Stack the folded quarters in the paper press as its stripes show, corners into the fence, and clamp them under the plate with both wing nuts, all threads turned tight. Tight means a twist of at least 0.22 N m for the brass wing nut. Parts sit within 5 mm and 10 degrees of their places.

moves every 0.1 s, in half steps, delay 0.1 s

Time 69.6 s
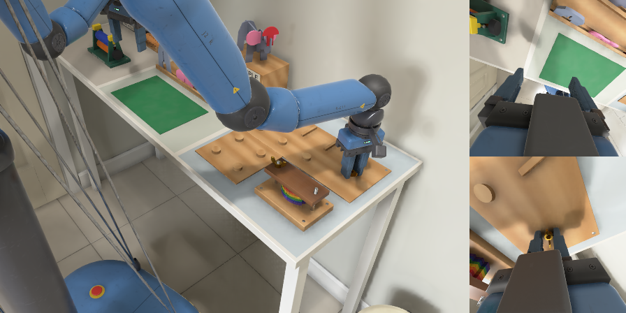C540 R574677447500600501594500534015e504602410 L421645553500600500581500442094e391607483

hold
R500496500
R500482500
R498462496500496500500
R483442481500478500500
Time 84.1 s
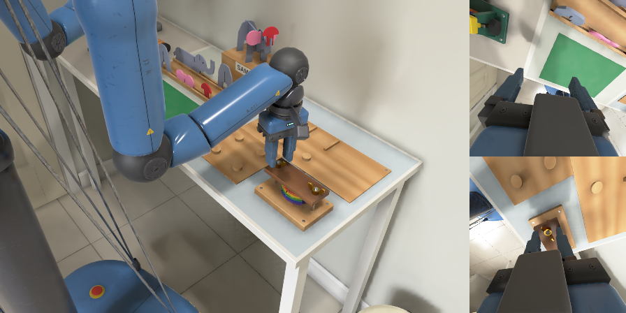C540 R526658435500600500589500546034e463613388 L421645553500600500581500442094e391607483

R500510500
hold
hold
hold
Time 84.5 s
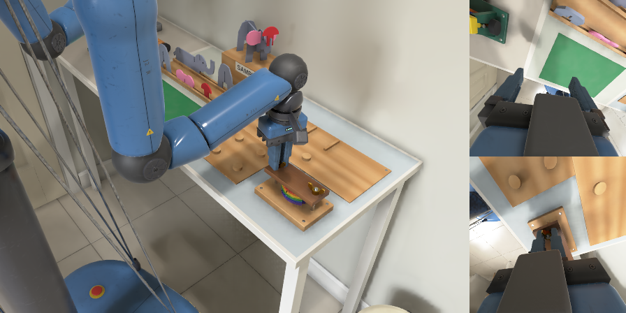C540 R526660435500600500589500546015e463613388 L421645553500600500581500442094e391607483

hold
R500500500500506500500
R500500500500516500500
R500500500500534500500
R500500500500556500497
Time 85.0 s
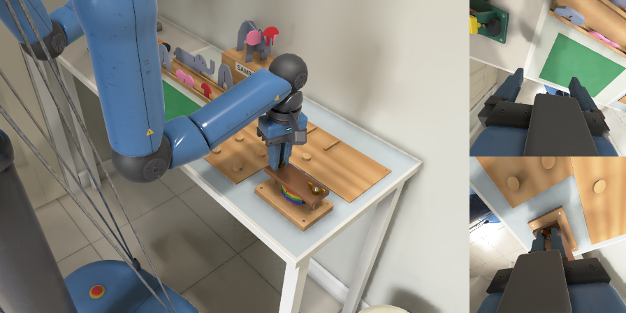C540 R526660435500600500592500538015e463613388 L421645553500600500581500442094e391607483

R500500500500568500500
R500500500502566500500
R500500500502560500500
R500500500500556500500
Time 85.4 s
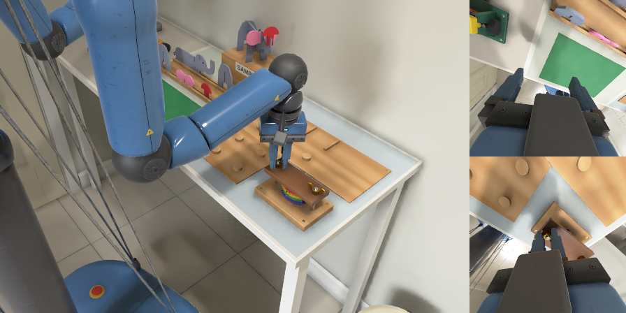C540 R526660435500600500600500492016e462613388 L421645553500600500581500442094e391607483

R500500500500550500500
R500500500500540500500
R500500500500526500500
R500500500500514500500
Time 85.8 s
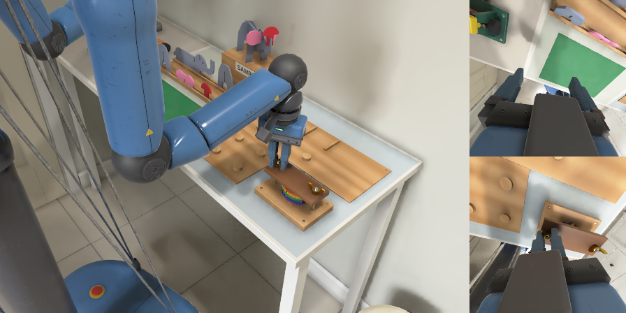C540 R526660435500600500593500463016e462613388 L421645553500600500581500442094e391607483

hold
hold
R500500500500504500519
hold
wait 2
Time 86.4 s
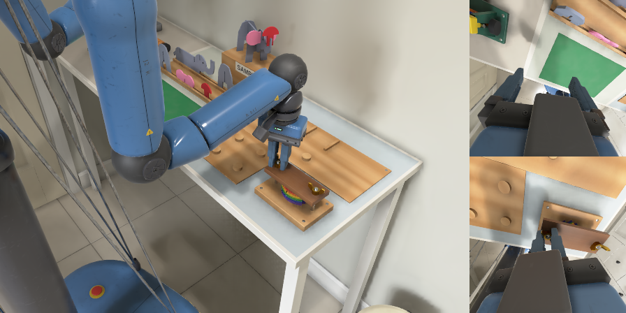C540 R526660435500600500591500459016e462613388 L421645553500600500581500442094e391607483

hold
hold
R500496500
R500480500
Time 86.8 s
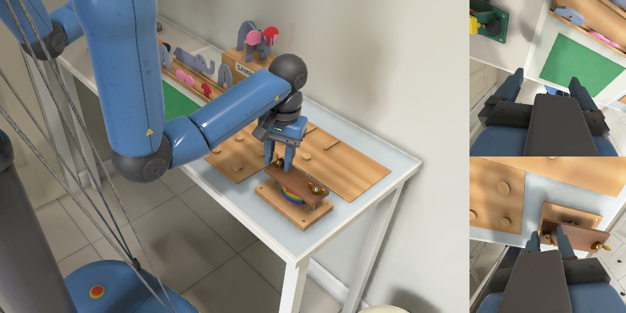C540 R526660435500600500591500458035e462613388 L421645553500600500581500442094e391607483

R494462498500500500540
R464456496500500500540
R427458492500500500540
R401474489500500500540
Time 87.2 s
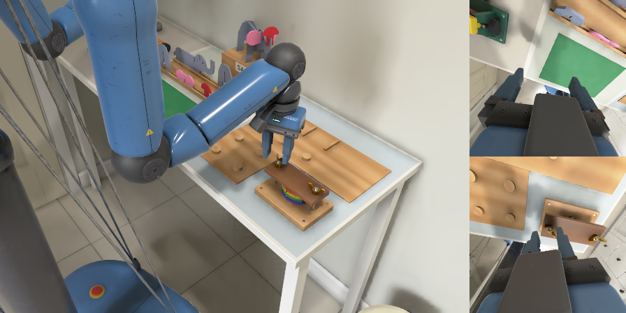C540 R523653435500600500591500458036e461613387 L422645553500600500581500442094e391607483

R391492487500500502540
R413500490500500502528
R448500495
R476502497
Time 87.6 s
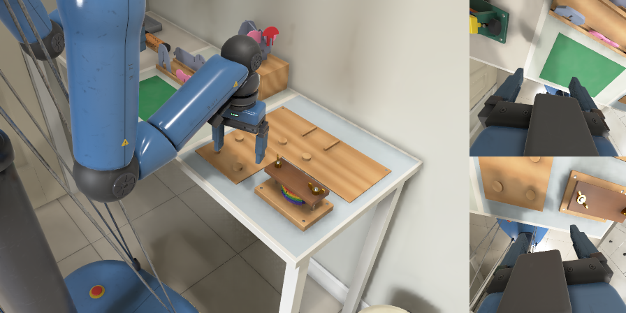C540 R502649432501600500591500458093e451610374 L421645553500600500581500442094e391607483

hold
hold
hold
R498498500
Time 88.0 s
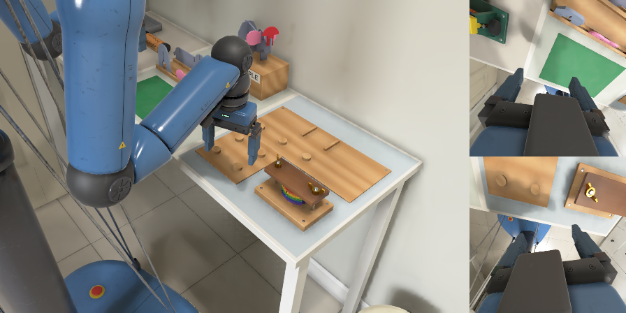C540 R499650432500600500591500458093e450610371 L422645553500600500581500442094e391607483

hold
hold
hold
hold
hold
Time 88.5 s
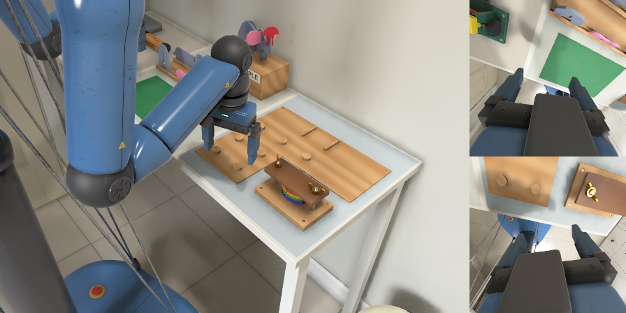C540 R499650432500600500591500458093e450610371 L421645553500600500581500442094e391607483

hold
hold
hold
hold
